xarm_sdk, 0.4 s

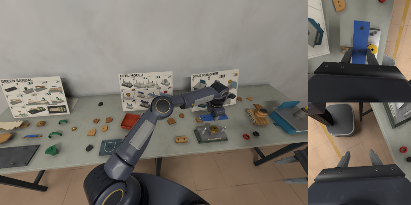R 332 -455 177, -1 34 -94, 100 3 0, 60. L 582 -208 147, 11 -25 -96, -92 -40 0, 44. Base. Camera 50 22 710, 67 22 -71, 30 -95 0
right.set_servo_cartesian([331.8, -454.8, 177.5, -179.8, -19.9, 91.8])
right.set_gripper_position(462)
left.set_servo_cartesian([582.3, -208.1, 147.3, 179.9, -16.0, -66.6])
left.set_gripper_position(338)
base.move(0.0, 0.0, 0.0)

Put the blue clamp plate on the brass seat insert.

right.set_servo_cartesian([331.9, -454.8, 177.4, -179.8, -19.8, 91.8])
left.set_servo_cartesian([568.7, -213.5, 145.9, 179.9, -16.0, -66.6])
left.set_gripper_position(261)
base.move(0.0, -0.2, 0.0)
